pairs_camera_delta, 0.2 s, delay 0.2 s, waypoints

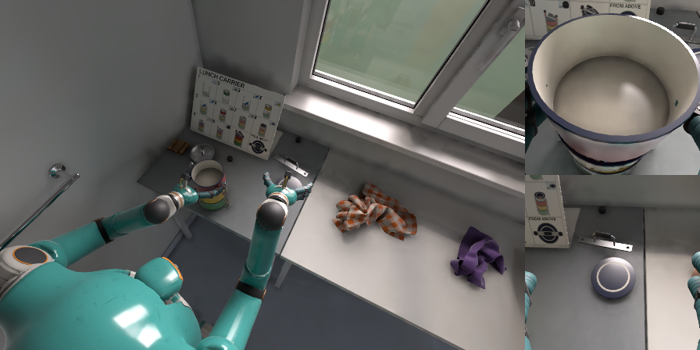R 82 23 860, 26 -34 91, 94 30 -16, 126, tips 0 -75 145, 12 74 146, -12 74 147. L -211 26 962, 42 -35 84, 87 42 -26, 109, tips 0 64 146, 12 -63 148, -12 -62 147. Base. Camera 997, 4 -53 -85

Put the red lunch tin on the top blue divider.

R: position x=+0 y=+0 z=-1 thumb thumb_x=+0 thumb_y=+0 thumb_z=+0 index index_x=+0 index_y=+0 index_z=+0 middle middle_x=+0 middle_y=+0 middle_z=+0 | L: position x=-1 y=+11 z=+16 rotation rx=+0.0 ry=+0.0 rz=+0.2 grip=-14 thumb thumb_x=+0 thumb_y=-22 thumb_z=+2 index index_x=+0 index_y=+18 index_z=+2 middle middle_x=+0 middle_y=+16 middle_z=+1 | base forward=+0 left=+0 turn_left=+0.0
